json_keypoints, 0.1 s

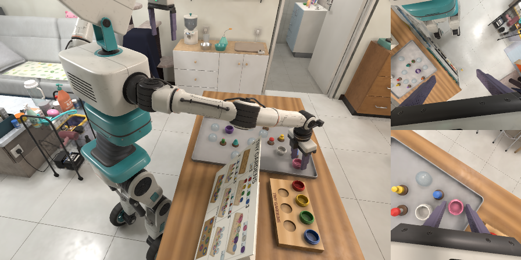R 484 -689 35, 19 -14 -97, -59 -81 0, 61. L 432 89 468, 0 0 -100, 0 100 0, 128. Base. Camera -345 -760 781, 60 50 -63, 64 -77 0
{"right": {"points": [460.6, -672.6, 151.7, 507.5, -656.5, 35.2, 460.0, -721.6, 35.0]}, "left": {"points": [431.7, 88.6, 587.7, 431.6, 162.5, 467.7, 431.7, 14.5, 467.8]}, "base": [0.0, 0.0, 0.000]}

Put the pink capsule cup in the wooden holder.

{"right": {"points": [459.6, -673.5, 147.6, 506.6, -657.6, 31.2, 459.1, -722.7, 31.0]}, "left": {"points": [431.6, 88.7, 587.8, 431.5, 162.7, 467.8, 431.6, 14.7, 467.8]}, "base": [0.0, 0.0, -0.001]}
